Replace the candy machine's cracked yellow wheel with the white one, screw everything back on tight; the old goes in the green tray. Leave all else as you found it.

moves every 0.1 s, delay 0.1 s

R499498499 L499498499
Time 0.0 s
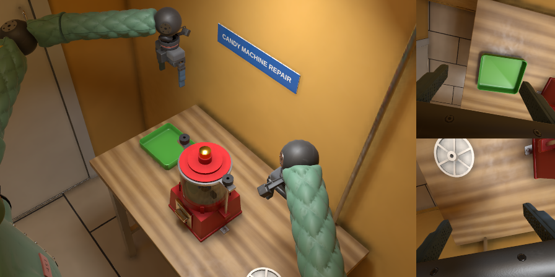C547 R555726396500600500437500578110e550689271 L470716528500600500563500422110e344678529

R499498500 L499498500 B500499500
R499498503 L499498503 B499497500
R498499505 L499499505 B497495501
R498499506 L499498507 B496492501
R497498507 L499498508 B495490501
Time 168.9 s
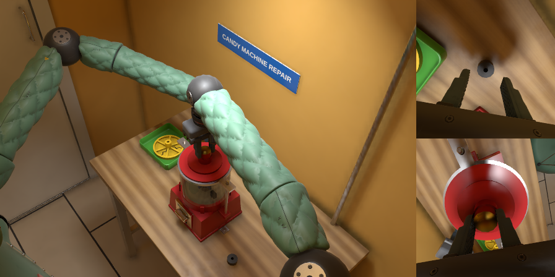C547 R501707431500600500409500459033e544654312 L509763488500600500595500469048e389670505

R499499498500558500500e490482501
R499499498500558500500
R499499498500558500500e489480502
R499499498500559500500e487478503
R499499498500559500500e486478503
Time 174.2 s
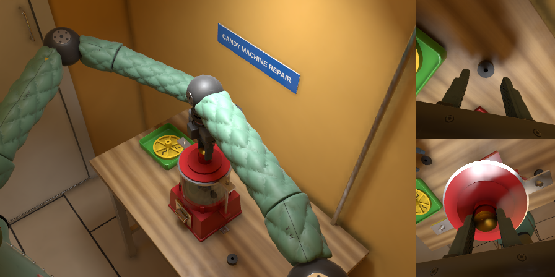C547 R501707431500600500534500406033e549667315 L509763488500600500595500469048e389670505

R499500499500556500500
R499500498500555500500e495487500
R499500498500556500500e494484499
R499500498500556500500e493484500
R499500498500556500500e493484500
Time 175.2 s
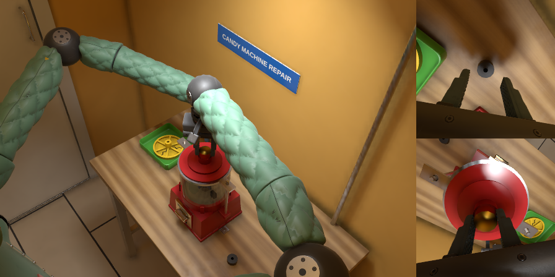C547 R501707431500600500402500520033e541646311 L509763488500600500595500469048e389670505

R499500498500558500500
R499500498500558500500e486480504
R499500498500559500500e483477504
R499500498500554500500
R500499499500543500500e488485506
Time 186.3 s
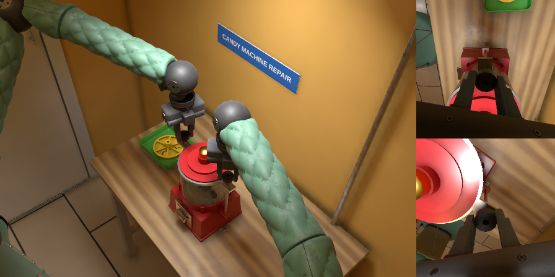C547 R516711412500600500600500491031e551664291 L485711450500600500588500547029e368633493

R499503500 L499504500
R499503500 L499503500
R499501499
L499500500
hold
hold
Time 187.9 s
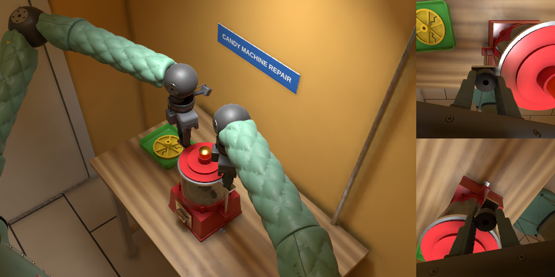C547 R516713412500600500476500403031e545652289 L485713450500600500535500406029e370652503

R499500499500558500500e490482504 L500500501500557500500e508520507
R499500499500556500500 L500500501500555500500
R499500499500555500500e489481506 L500500500500554499500e507520506
R499500499500556500500 L500500500500555500500
R499500499500556500500e488480508 L500500500500555500500e508519506
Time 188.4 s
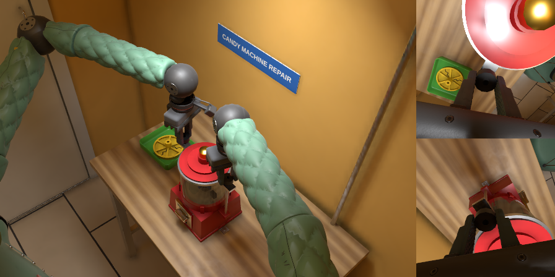C547 R516713412500600500403500475031e539640289 L485713450500600500435500424029e372661507

R499500499499556500500e486479509 L500500500500555499500
R499500499500556500500e485478509 L500500500500556500500e507518504
R499500499500555500500e484479509 L500500500500555500500
R499500499499556500500e483477511 L500500499500555500500
R499500499500556500500e481477512 L500500499500554500500
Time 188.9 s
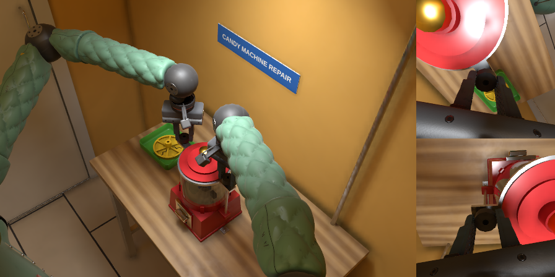C547 R516713412500600500431500572031e530627290 L485713450500600500402500518029e375670509

R499501499500557500500e479476513 L500500499500556500500
R499500499500556500500e477476515 L500500499500556500500
R499501499500555500500e475476517 L500500499500554500500
R499501499500556500500 L499500499500555500500
R499500499500554500500e473477520 L499500499500553500500e506516502
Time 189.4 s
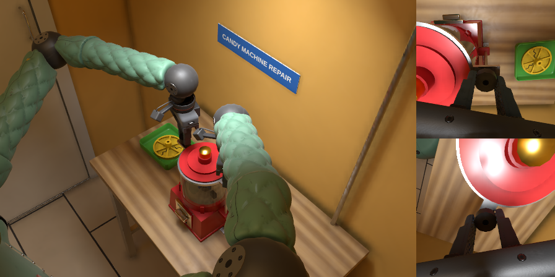C547 R516713412500600500531500595031e516612293 L485713450500600500467500594029e377677511

R499500499500537500500 L499500499500536500500
R499500499500515500510e500501509 L499500499500515500510
R499500499499503500508e513511504
R499500499500498500500e517515502 L499500499500498500500
R499499499500482500500e528525497 L499499499500483500500
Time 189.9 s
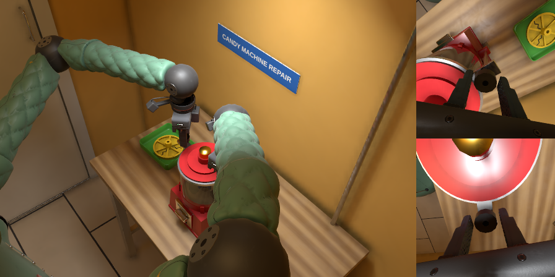C547 R516714412500600499568501573041e509606296 L485713450500600500509500600039e378681512

R499498498500464500500 L499498499500464500500e501493498
R501499498500453500500 L500498498500453500500
R500499499500448500500e531532498 L500498498500448500500e500490498
R499499499500446500500e527531499 L499499499500446500500
R499499499500445500500e525530500 L499498500500444500500
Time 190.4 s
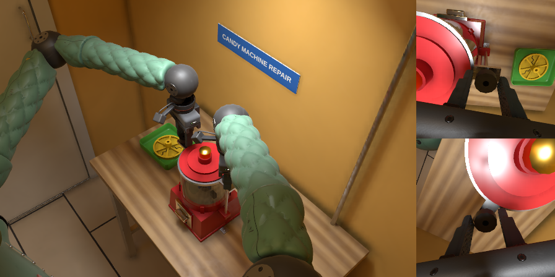C547 R516714412500600500497500600039e524619291 L485713450500600500437500578039e377676511

R499499499500445500500e524529501 L499498499500445500500
R499499500500445500500 L499498499500445500500
R500499499500446500500e520528503 L499499499500445500500e501489496
R500499499500445500500e517526504 L500499499500445500500
R499498499500444500500e516525504 L499498499500444500500
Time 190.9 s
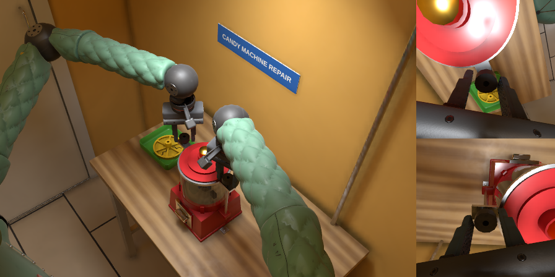C547 R516714412501600500412501547039e535634289 L485713450500600500401500483039e374669509

R498499500500446500500 L499498499500445500500
R499499500500445500500e515525506 L499499499500444500500e501488495
R500499499500445500500e512523506 L499499500500444500500
R499499499500444500500e512523506 L499498500500444500500
R499499499500445500500e512523506 L499498499500445500500
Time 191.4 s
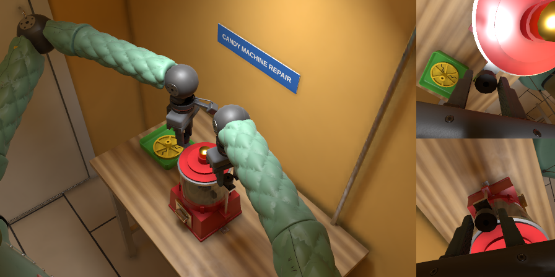C547 R516714412500600500415500447039e542646289 L485713450500600500467500406039e372660506

R499499500500446500500e511521506 L499498499500445500500
R499499499500444500500 L499499499500444500500
R499499499500445500500e509521507 L499499500500445500500e501486493
R499499500500444500500 L499499500500444500500
R499498500500445500500e507518507 L499498499500445500500e501484491
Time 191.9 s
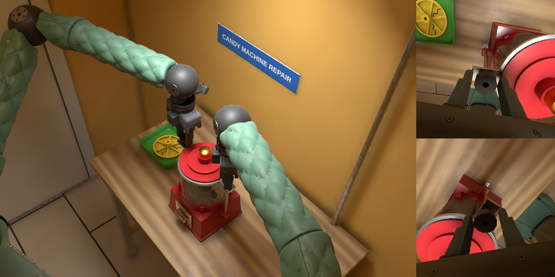C547 R516714412500600500504500400039e547656289 L485713450500600500565500424039e370650502

R499499500500444500500 L499498499500444500500
R499499499500445500500e507518506 L499498499500444500500e502482489
R499499499501444500500 L499499500500444499500
R499498499501445500500e506517506 L499498499500446499500e503481488
R499499500500453500479 L499498499500453500479
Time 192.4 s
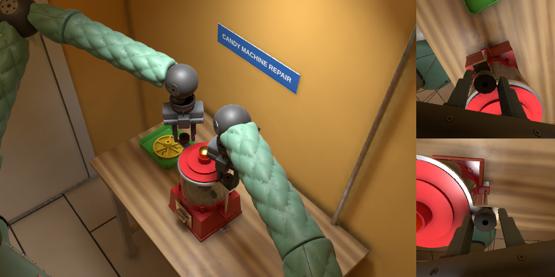C547 R516714412499600500589501454039e551665291 L485713450500600500598500519039e369640497

R499498500500475499500 L499498499500475500500
L499499500500493500500
R499500499500500500500
hold
hold
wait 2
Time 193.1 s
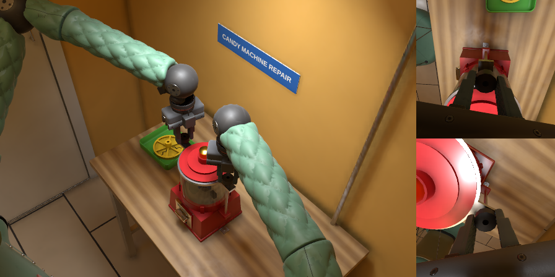C547 R516713412500600500599500485030e552668291 L485713450500600500586500550030e368634493

R499500499500524500500e498495503 L499499500500524500500e506512506
R499500500500548500500 L499499500500547500500
R499500500500556500500e496488502 L499499500500555500500e508526515
R499500500500557500500e495485501 L499499500500556500500
R499500499500557500500 L499499500500556500500
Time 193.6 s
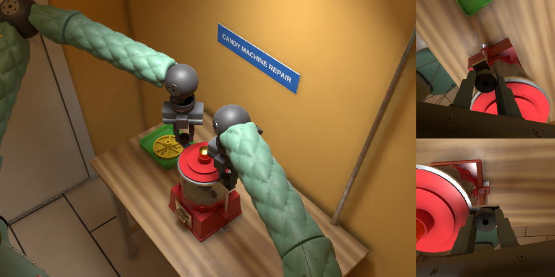C547 R516713412500600500569500428029e550664291 L485713450500600500599500487030e369641497

R499500499500558500500e495487502 L499499500500557500500e508525512
R499500500500556500500e494485502 L499499500500555500500
R499500500500557500500e493484503 L499499500500556500500
R499500499500557500500 L499499500500556500500
R499500499500555500500e493486503 L499499500500555500500e508521508
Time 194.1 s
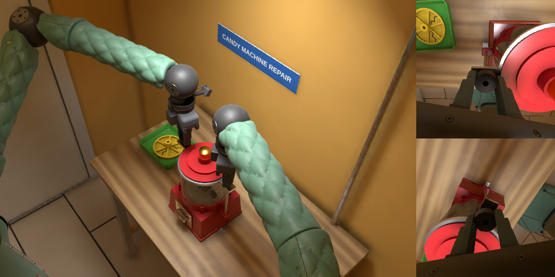C547 R516714412500600500468500405029e547654289 L485713450500600500536500407030e371652503

R500500499500555500500 L500499500500555500500
R499500499500556500500e492484504 L499499500500555500500e507519507
R499500499500556500500e490481504 L499499500500555500500
R499500499500555500500 L499499500500555500500
R499500499500556500500e490483505 L499499500500556500500e507519505
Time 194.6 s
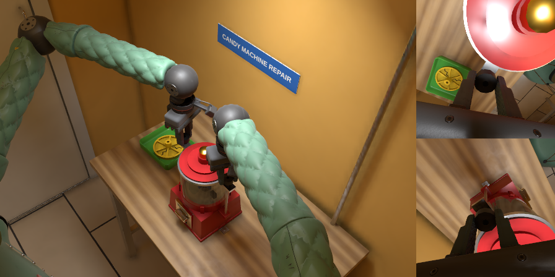C547 R516714412500600500402500482029e541644289 L485713450500600500436500423030e373661507

R499500499500555500500e488480506 L499499500500554500500
R499500499500557500500 L499499500500556500500
R499500499500557500500e487480507 L499499500500556500500e508519504
R499500499500555500500e484477508 L499499500500554500500
R499500499500556500500 L499499500500556500500
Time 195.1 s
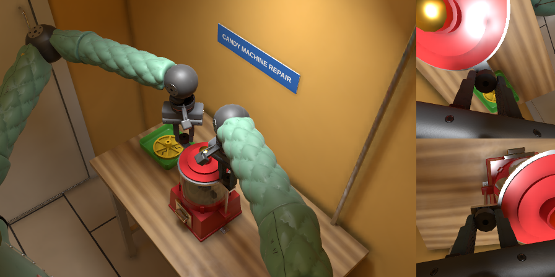C547 R516714412500600500436500577029e534632289 L485713450500600500401500517030e375670509

R499500499500556500500e483478510 L499499500500556500500e508516503
R499500499500555500500 L499499500500555500500
R499500499500555500500e478476513 L499499500500555500500e507515502
R499500499500555500500 L499499500500555500500
R499500499500555500500e474475517 L499499500500555500500e507515502
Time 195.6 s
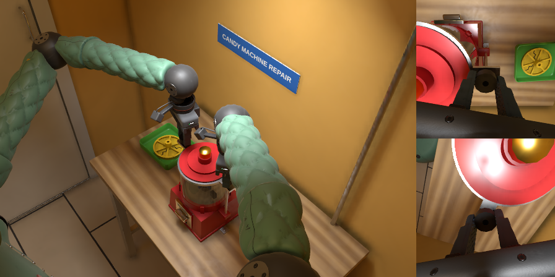C547 R516714412500600500537500593029e522618292 L485713450500600500467500594030e377678511

R499500499500537500500e486486514 L499499500500536500500
R499500499499516500510e502502508 L499499500500515500510
Re511512505 L499499500500503500509
R499500499500498500500e515515503 L500499500500498500500
R498499500500484500500e525525500 L500499499500484500500
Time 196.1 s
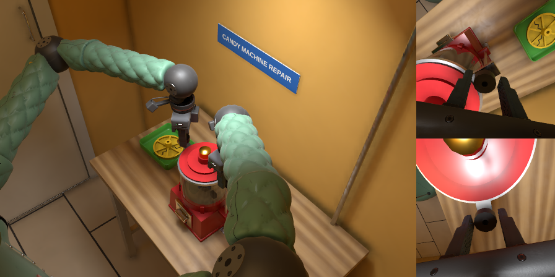C547 R516714412500600500573500568039e516612294 L485714450500600500510500600039e378681512

R499498499500467500500 L499498498501467500500
R500498498500456500500 L499498498501456500500e501492498
R500498498500450500500 L500498498500450500500
R499499499500447500500e523529502 L499498498500447500500e500490497
R499500500500446500500 L499500499500445500500
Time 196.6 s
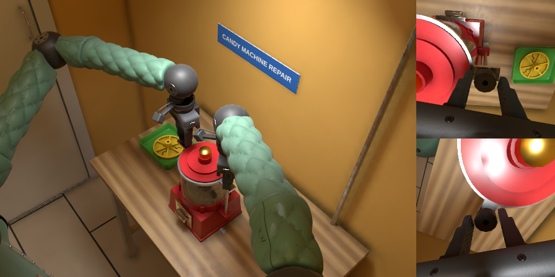C547 R516714412500600500519500598039e528625290 L485713450500600500449500586039e377677511

R499498500500445500500e520527503 L499498499500444500500e499488497
R499499499500446500500 L499499499500445500500
R499499499500446500500e516525504 L499498499500446500500e500488496
R499499499500446500500 L500499499500445500500
R499498499500446500500e514524505 L499498500500445500500e501488496
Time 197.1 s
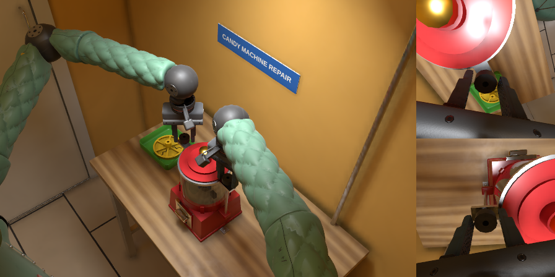C547 R516714412500600500419500558039e538638289 L485714450500600500401500489039e374669509

R500499500500444500500e513522505 L499498500500444500500
R499499500500445500500 L499498499500445500500
R499499499500445500500e512523506 L499499499500444500500e501488495
R499499499500445500500 L499499499500445500500
R499499499500446500500e510521506 L499497499500445500500e501486494
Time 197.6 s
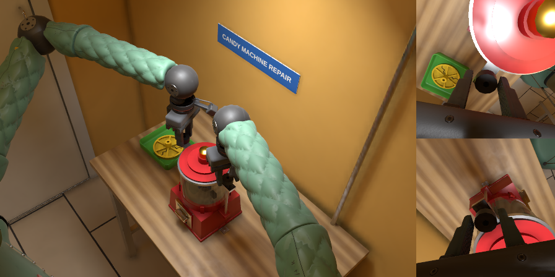C547 R516714412500600500409500458039e544649289 L485714450500600500462500407039e372661507

R499499500500446500500 L499499500500445500500
R499498500500446500500e508519507 L499498500500446500500e501486494
R499499500500445500500 L499499499500445500500
R499499499500445500500e508518506 L499498499500444500500e502484492
R499500499500445500500 L499499499500444500500
